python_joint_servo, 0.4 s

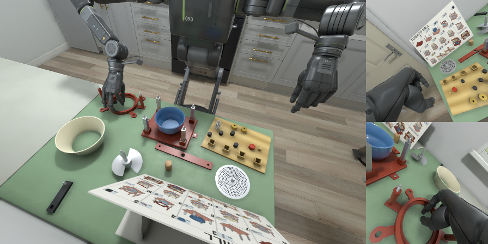R joints 90 63 -121 122 28 -48 81, 422 -248 32, 0 0 -100, 99 13 0, 27, tips 15 33 125, 21 50 126, 4 100 126, -12 51 121, -29 107 100. L joints 109 91 -98 121 75 -65 33, 415 401 234, 0 0 -100, -100 1 0, 17, tips 15 -24 124, 15 -70 126, 7 -43 74, -10 -40 66, -22 -39 60. Torso joints 272. Base. Camera 866 191 562, -62 -19 -76, -32 95 3
right.servo_j([1.578, 1.108, -2.114, 2.132, 0.481, -0.844, 1.413])
right.gripper.move(0.027)
right.move_thumb(0.015, 0.033, 0.125)
right.move_index(0.021, 0.050, 0.126)
right.move_middle(0.004, 0.100, 0.126)
right.move_ring(-0.012, 0.051, 0.121)
right.move_little(-0.029, 0.107, 0.100)
left.servo_j([1.899, 1.586, -1.704, 2.110, 1.303, -1.132, 0.573])
left.gripper.move(0.017)
left.move_thumb(0.015, -0.024, 0.124)
left.move_index(0.015, -0.070, 0.126)
left.move_middle(0.007, -0.043, 0.074)
left.move_ring(-0.010, -0.040, 0.066)
left.move_little(-0.022, -0.039, 0.060)
torso.move(0.272)
base.move(0.000, 0.000, 0.000)

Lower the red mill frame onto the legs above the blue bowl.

right.servo_j([1.676, 1.201, -2.157, 2.128, 0.611, -0.723, 1.179])
right.gripper.move(0.020)
right.move_thumb(0.015, 0.041, 0.125)
right.move_index(0.021, 0.051, 0.126)
right.move_middle(0.004, 0.101, 0.126)
right.move_little(-0.028, 0.106, 0.101)
left.move_thumb(0.015, -0.024, 0.125)
left.move_index(0.015, -0.069, 0.126)
left.move_middle(0.006, -0.043, 0.074)
left.move_little(-0.021, -0.039, 0.060)
